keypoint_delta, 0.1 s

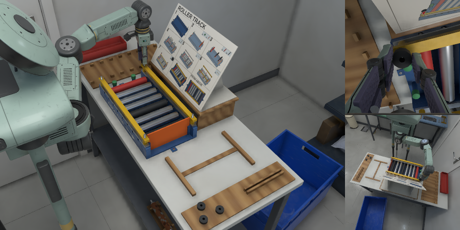R -124 935 1384, 0 100 0, 27 0 -96, 28. Base. Camera 1076, 1 68 73, 100 -1 0

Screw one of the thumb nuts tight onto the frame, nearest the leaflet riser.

R500507500503500489497500511 B500500500
